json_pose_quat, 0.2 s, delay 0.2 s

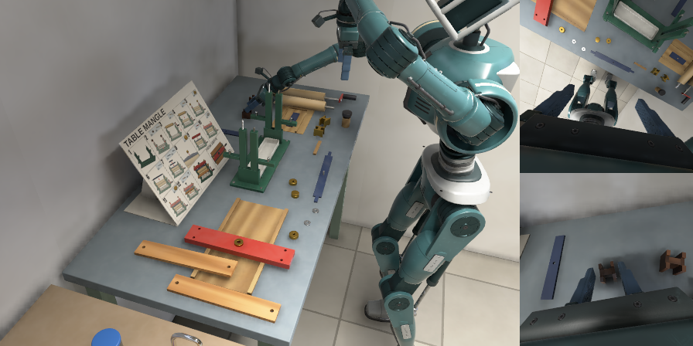R 660 -428 51, 71 -9 -70, -13 -99 0, 42. L 352 -9 420, 0 0 -100, 0 -100 0, 110. Base. Camera 504 1197 952, 5 -79 -61, -100 -7 0
{"right": {"position": [0.660, -0.428, 0.051], "rotation": [0.026, 0.920, -0.058, 0.386], "gripper": 0.042}, "left": {"position": [0.352, -0.009, 0.420], "rotation": [0.000, 1.000, 0.000, -0.001], "gripper": 0.110}, "base": [0.000, 0.000, 0.000]}

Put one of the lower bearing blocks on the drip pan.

{"right": {"position": [0.661, -0.427, 0.024], "rotation": [0.027, 0.920, -0.059, 0.386]}}
